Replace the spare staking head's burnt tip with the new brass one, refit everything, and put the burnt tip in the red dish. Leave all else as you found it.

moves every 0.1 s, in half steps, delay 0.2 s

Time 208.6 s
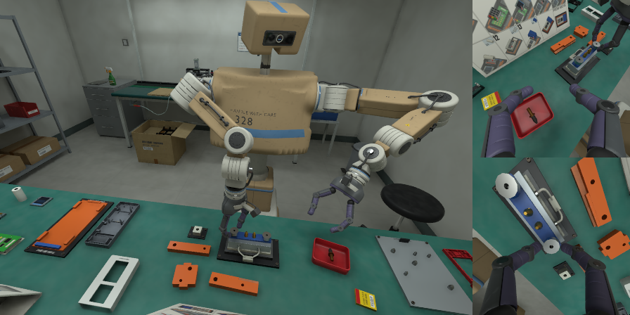C531 R504640368500600500431500428029t500477645i500523646e471543406 L570623364440570462437488577061t500538646i500462647e658552415

R499500504500508500500t500502499i500495498
R499498504500550500500t500510497i500483494
R499498501500594500500t500518493i500473488
R497498503500616500500t500519492i500471486
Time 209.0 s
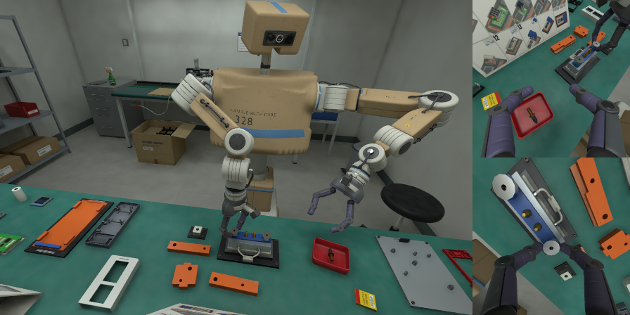C531 R504641368500600500421500439023t500480645i500520646e471545406 L570623364440570462437488577061t500538646i500462647e658552415

R499498504500620500500t500520492i500470486
R499498504500622500500i500471486
R497498503499620501500
R497498503499622501500e506518502
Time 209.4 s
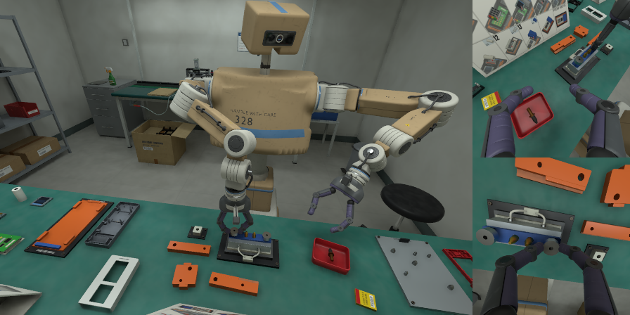C531 R504641368500600500402500521021t500481645i500518646e469550404 L570623364440570462437488577061t500538646i500462647e658552415

R497498503500622500500e506508502
R497498503500620500500e507506501
R497498503500624500500e507504501
R497498503500620500500e507502504
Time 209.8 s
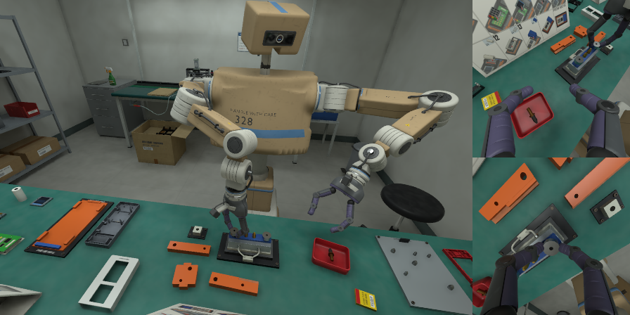C531 R504641368500600500456500590021t500481645i500518646e469552404 L570623364440570462437488577061t500538646i500462647e658552415

R497498503500618500500e507502501
R497498503500620500500e506504500
R497498503500620500500e507498501
R496498504500622500500e504500501
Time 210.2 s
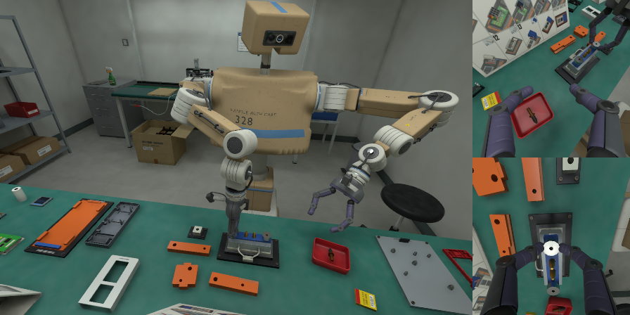C531 R504641368500600500542500591021t500481645i500518646e469553404 L570623364440570462437488577061t500538646i500462647e658551415

R496498504500624500500e504504501
R497498503500622500500e507506501 Le500502500
R499498504500620500500e507504504
R498498506500618500500e504502501
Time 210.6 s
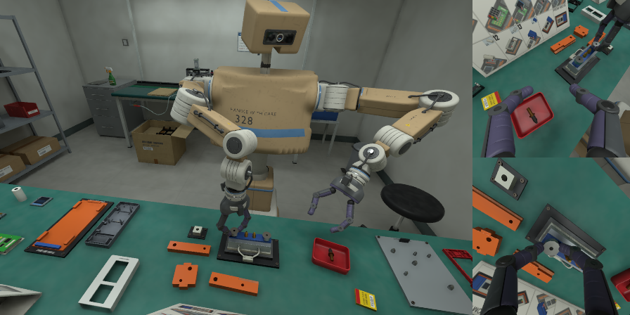C531 R504641368500600500598500522021t500481645i500518646e469553404 L570623364440570462437488577061t500538646i500462647e658551415

R497498503500622500500e507502501
R497500503500622500500e507502501
R499498504500624500500t500518492i500472487e507502504
R499498504500620500500e507506498
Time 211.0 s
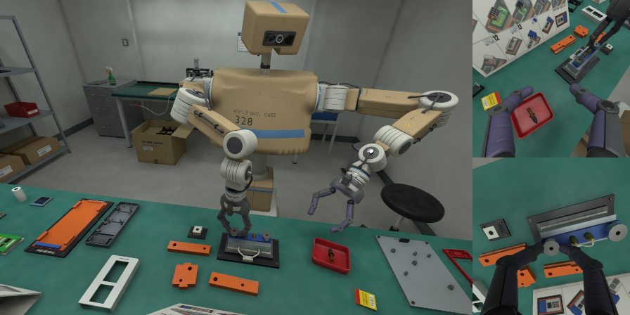C531 R504641368500600500578500438021t500481645i500518646e469552404 L570623364440570462437488577061t500538646i500462647e658552415

R499498504500612500500e507506501
R499498504500570500500
R497498503500528500500
hold
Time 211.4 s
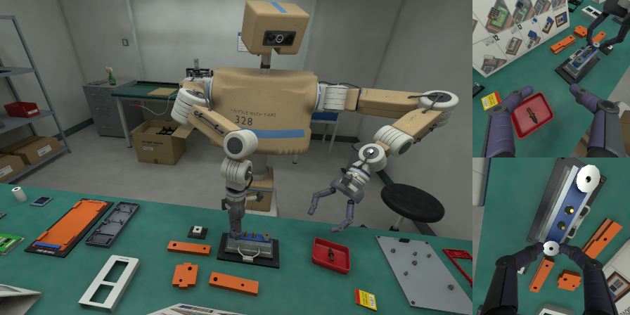C531 R504641368500600500516500401021t500481645i500518646e469553404 L570623364440570462437488577061t500538646i500462647e658552415

hold
R499494504t500509497i500486495
R499490504499492499500t500499500i500499500
R497490503499450499500t500498500i500502500
R499492504500404500500t500498500i500502500
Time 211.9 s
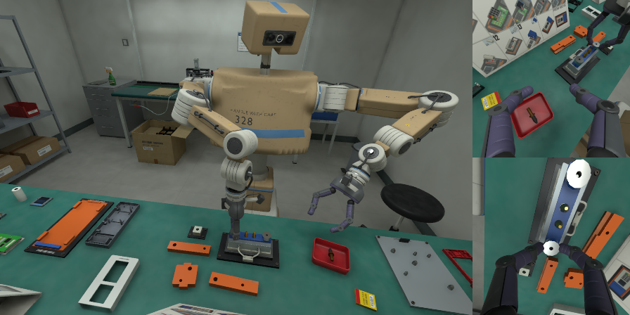C531 R504641368500600500514500401022t500480645i500519646e469553404 L570623364440570462437488577061t500538646i500462647e658552415

R499496504500384500500e514474505
R497498503500380500500
R496498504500382500500
R497498503500378500500e509492502
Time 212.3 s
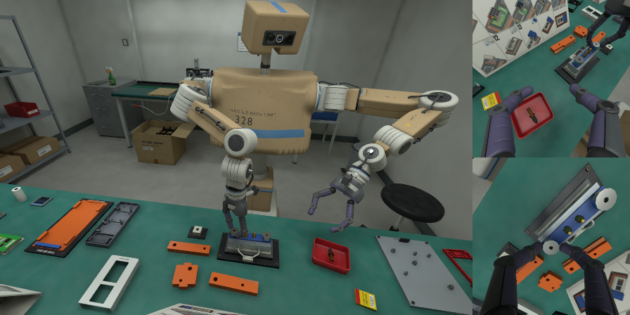C531 R505640368500600500574500432027t500478646i500521646e470548405 L570623364440570462437488577061t500538646i500462647e658552415

R497496503500380500500i500501500
R497496503500380500500e507502501
R499498504500380500500
R497498503500378500500e503504500
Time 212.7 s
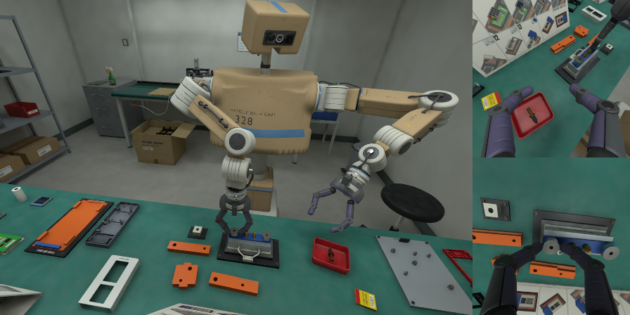C531 R504640368500600500599500515027t500478646i500522646e471545405 L570623364440570462437488577061t500538646i500462647e658551415

R497496503500380500500t500499500e503506500
R497498503500380500500i500501500e506512500
R499498504500380500500t500499500e506506500
R499498504500376500500t500499500e507500501
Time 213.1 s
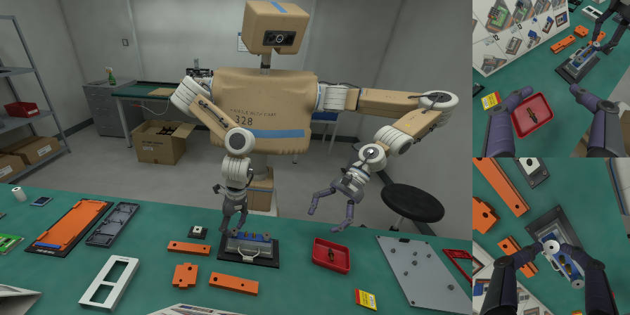C531 R504640368500600500550500586028t500477646i500522646e471546405 L570623364440570462437488577061t500538646i500462647e658552415

R497498503500380500500e507502501
R497496503500380500500e503504500
R497496503500380500500e503502500
R499498504500378500500e506504500
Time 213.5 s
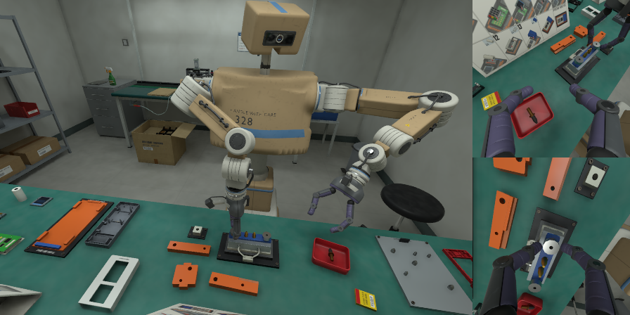C531 R504640368500600500464500593030t500476646i500523646e471546405 L570623364440570462437488577061t500538646i500462647e658552415

R499498504500380500500e506504500
R497498503500378500500e503502500
R497498503500380500500e503504500
R497496503501380499500e503502500
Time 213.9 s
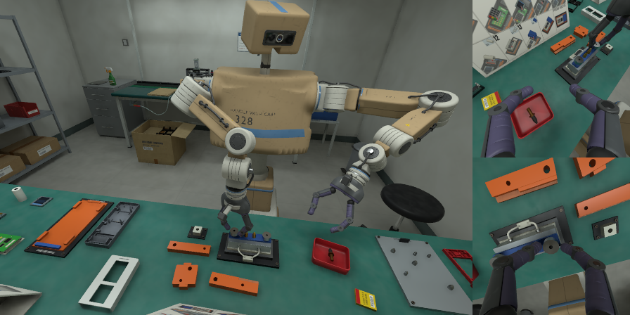C531 R504640368499600500404499529030t500476646i500523646e471545405 L570623364440570462437488577061t500538646i500462647e658552415

R497496503501380499500
R499498501500388500500
R499498504500430500500
R499496504500474500500
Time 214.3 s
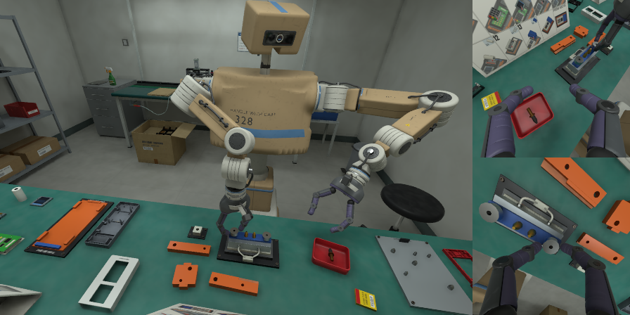C531 R504640368500600501417500444030t500476646i500523646e472543406 L570623364440570462437488577061t500538646i500462647e658552415

R497496503499496499500
hold
hold
R497502503t500504500i500495500
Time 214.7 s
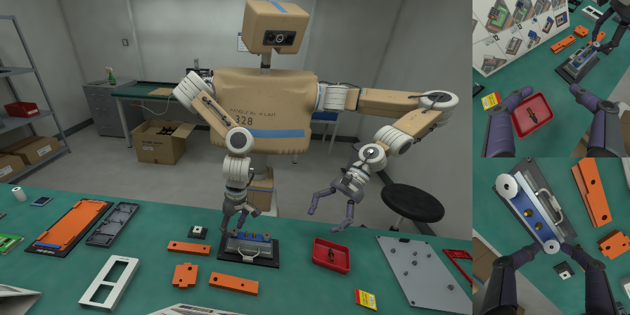C531 R504640368500600500431500427030t500476646i500523646e472542406 L570623364440570462437488577061t500538646i500462647e658552415

R497504503
Rt500504500
R499498501500508500500t500504499i500493498
R499498501500546500500t500515494i500477490
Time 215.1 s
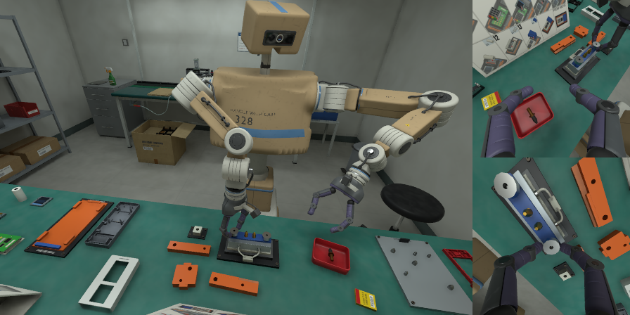C531 R504641368500600500431500428025t500479646i500521647e472543406 L570623364440570462437488577061t500538646i500462647e658552415

R497500503500588500500t500525488i500464480
R497500503500610500500t500528486i500461477
R497498503500614500500t500528486
R497496503500612500500
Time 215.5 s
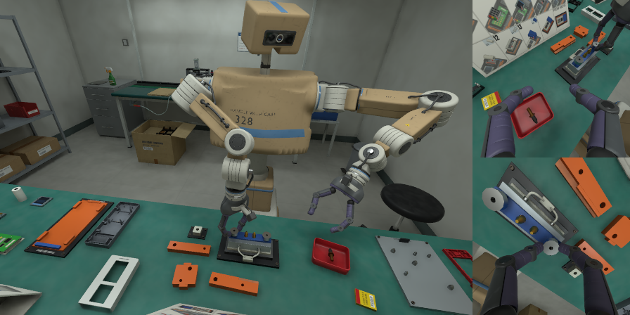C531 R504641368500600500407500464020t500481645i500518645e471546405 L570623364440570462437488577061t500538646i500462647e658552415

R497498503499612501500
R497498503499610501500
R497498503500612500500
R497498503500612500500e506508500
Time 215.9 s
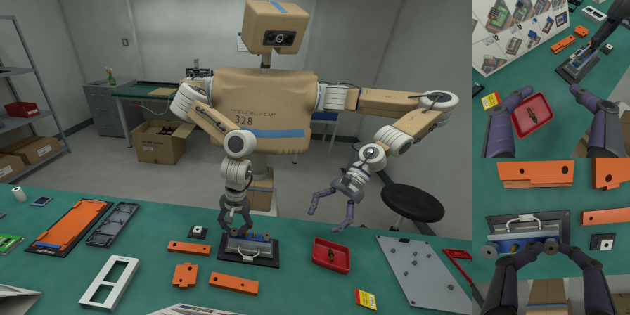C531 R504641368500600500411500545020t500481645i500518645e469551404 L570623364440570462437488577061t500538646i500462647e658552415

R497498503500614500500
R497498503500612500500e506502500
R496498502500612500500e507498501
R497498503499612501500e508500499
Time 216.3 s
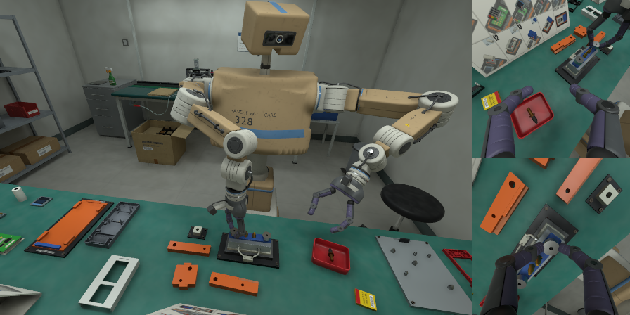C531 R505641368500600500473500596020t500481645i500518645e469553404 L570623364440570462437488577061t500538646i500462647e658552415

R496498504500612500500e503504500
R496498504500614500500e506502502
R496498504500614500500e506500500
R496498504500612500500e506500502
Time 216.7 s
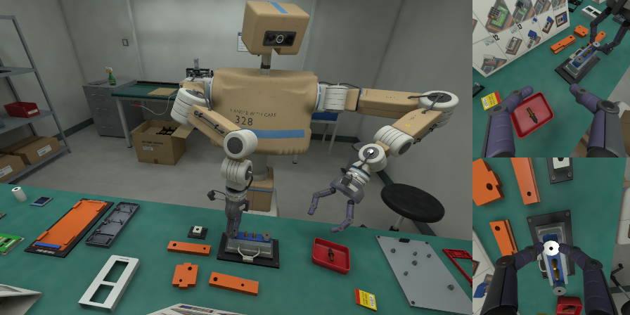C531 R504641368500600500553500584020t500481645i500518645e469553404 L570623364440570462437488577061t500538646i500462647e658551415

R496498504500614500500e506504500
R496498504500614500500e506502500
R496498504500614500500
R496498504500612500500e506504500
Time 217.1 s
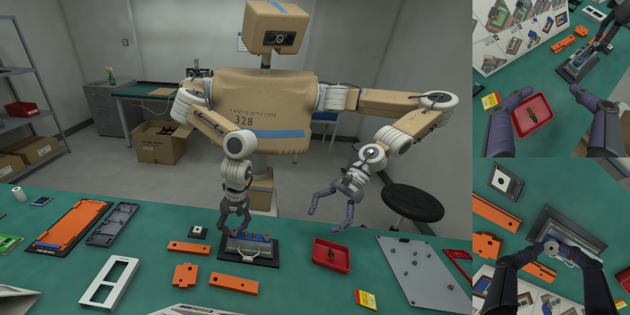C531 R504641368500600500599500517020t500481645i500518645e469553404 L570623364440570462437488577061t500538646i500462647e658552415

R497500503501614501500e514500502
R499498504501606501500e514496502
R499498504500598500500
R497498503500582500500t500525488i500464480e508500499
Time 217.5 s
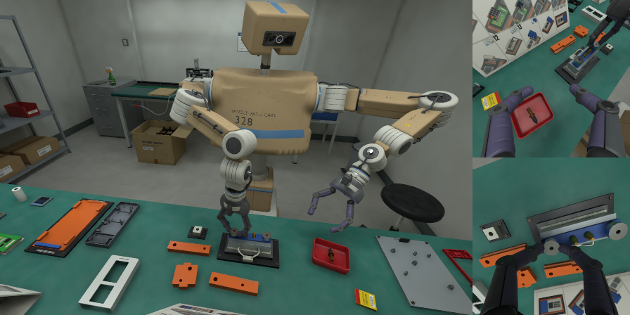C531 R504642368500600500579500439020t500481645i500518645e469553404 L570623364440570462437488577061t500538646i500462647e658552415

R496498504500568500500t500519492i500472487
R497498503500540500500t500517493i500473488
Rt500520491i500469485
Rt500524489i500466482
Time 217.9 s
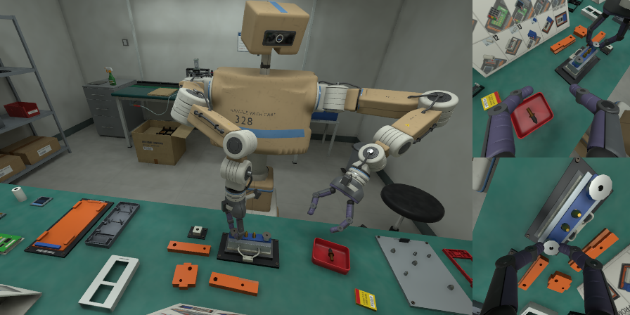C531 R504641368500600500534500406020t500481645i500518646e469553404 L570623364440570462437488577061t500538646i500462647e658552415

R499498504t500526487i500463479
Rt500527486i500461477
hold
R499496504t500514494i500478491
Rt500499500i500499500
R499486504499502499500t500498500i500502500
R498470506497502497500t500496500i500504500
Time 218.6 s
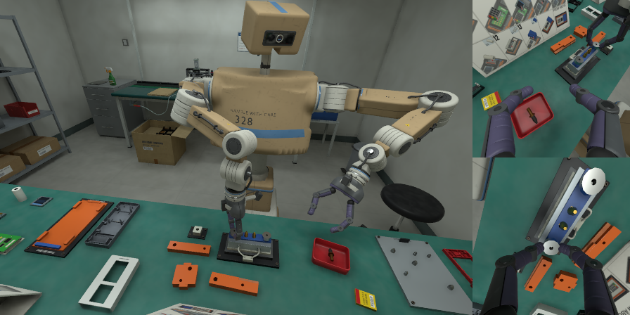C531 R504641368500600500533500406021t500481645i500518646e469553404 L570623364440570462437488577061t500538646i500462647e658552415

R495454506492500491500t500490500i500510500e457470500
R493440505485500481500t500483501i500517501e422460503
R482434508479500473500t500487501e383466511
R463442515475500467500i500509500e356490524
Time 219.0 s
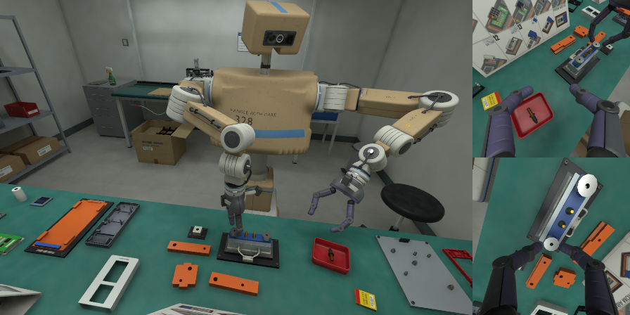C531 R504634368505600496532494406037t500472645i500526646e458547404 L570623364440570462437488577061t500538646i500462647e658552415

R439458521475500465500e340512542
R417476528475500465500t500499500e335528565
R406490531475498467500
R403498534475498467500
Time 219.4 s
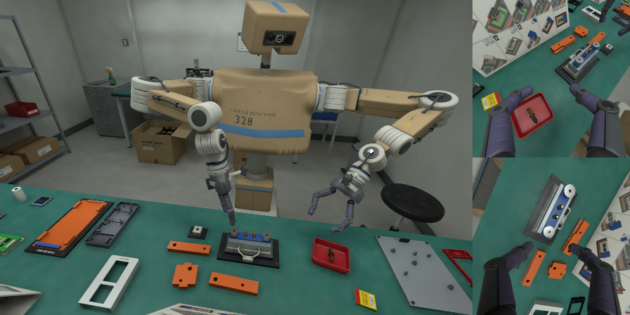C531 R495624370528593477528470409058t500462646i500537647e425547414 L570623364440570462437488577061t500538646i500462647e658552415

R410500532477500469500
R418502529480500471500
R437502519485498478500
R457500513489500485500
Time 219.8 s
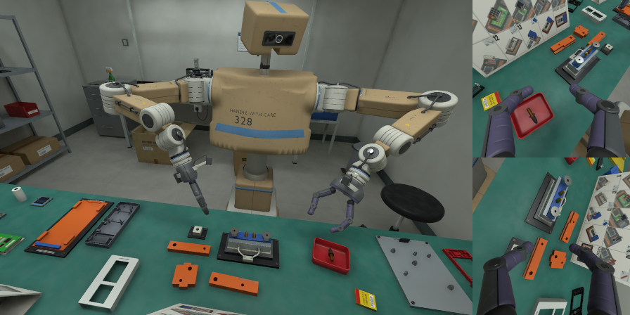C531 R476623376548579462519448416059t500462646i500538647e398558438 L570623364440570462437488577061t500538646i500462647e658552415

R478498507494500492500
R490498505497500495500
hold
hold
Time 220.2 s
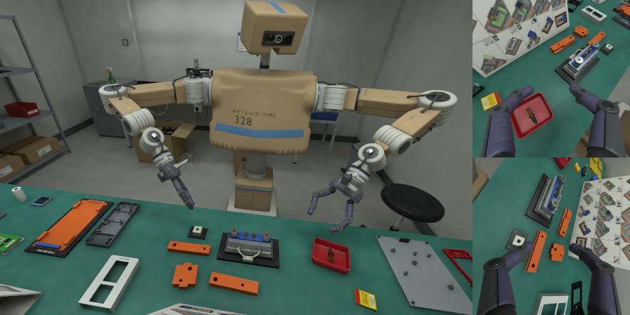C531 R468623378555571457514441420059t500462646i500538647e393561449 L570623364440570462437488577061t500538646i500462647e658552415

hold
hold
hold
hold
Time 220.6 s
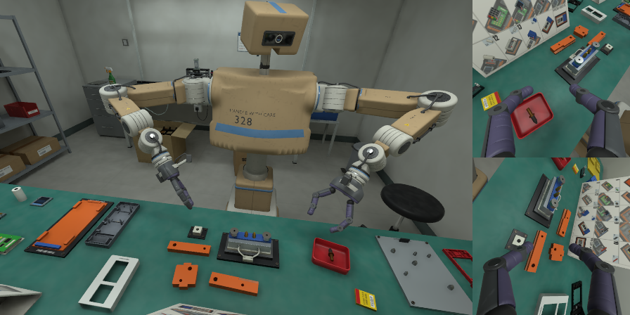C531 R468623378556571456513441421059t500462646i500538647e393561449 L570623364440570462437488577061t500538646i500462647e658552415

hold
hold
hold
R501498501
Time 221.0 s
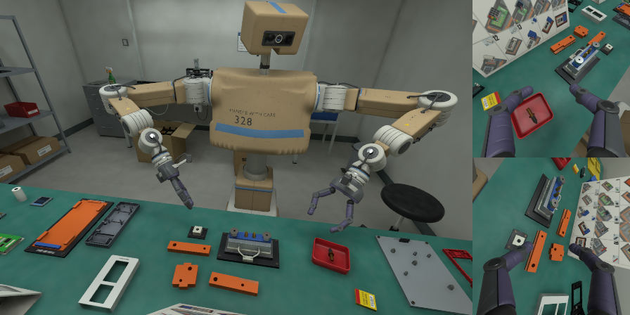C531 R468623378556571456513441421059t500462646i500538647e393561449 L570623364440570462437488577061t500538646i500462647e658552415

hold
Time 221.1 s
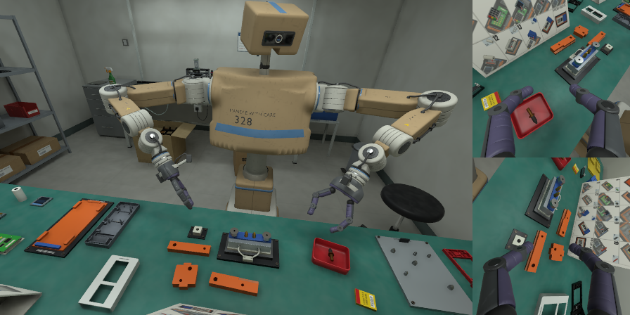C531 R468623378556571456513441421059t500462646i500538647e393561449 L570623364440570462437488577061t500538646i500462647e658552415

hold
R500496503
done
